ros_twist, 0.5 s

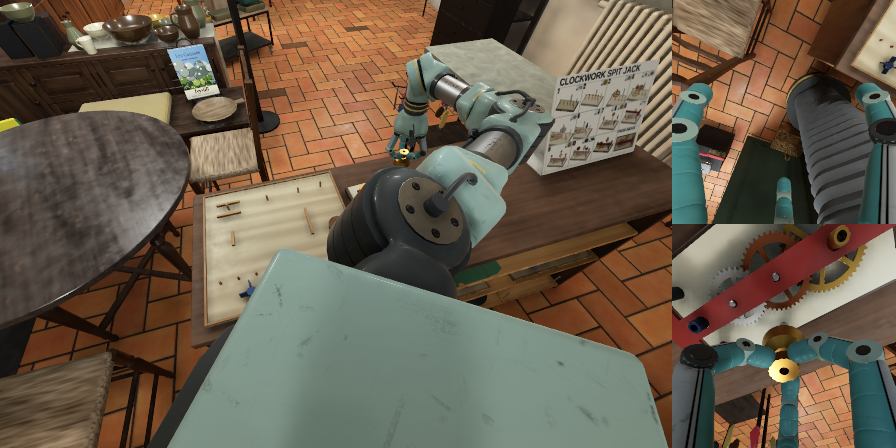R 70 -768 114, 0 0 -100, 94 -34 0, 19, tips 0 -17 131, 18 2 131, -11 14 131. L 487 56 375, 0 0 -100, 0 -100 0, 142, tips 0 82 147, 71 -41 147, -71 -41 147. Base. Head -71 53. Camera 47 -74 654, 19 -57 -80, -95 -33 0

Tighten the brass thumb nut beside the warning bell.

right_twist: {linear: {x: -0.001, y: -0.001, z: -0.002}, angular: {x: 0.01, y: 0.01, z: -0.54}}
right_gripper: {position: 0.004}
right_thumb: {thumb_x: 0.000, thumb_y: 0.000, thumb_z: 0.000}
right_index: {index_x: -0.002, index_y: 0.002, index_z: 0.000}
right_middle: {middle_x: -0.003, middle_y: -0.004, middle_z: -0.001}
left_twist: {linear: {x: 0.001, y: 0.000, z: 0.000}, angular: {x: 0.00, y: 0.00, z: 0.00}}
left_gripper: {position: 0.142}
left_thumb: {thumb_x: 0.000, thumb_y: 0.000, thumb_z: 0.000}
left_index: {index_x: 0.000, index_y: 0.000, index_z: 0.000}
left_middle: {middle_x: 0.000, middle_y: 0.000, middle_z: 0.000}
cmd_vel: {linear: {x: 0.000, y: 0.000}, angular: {z: 0.000}}
head: {pan: 0.00, tilt: 0.00}
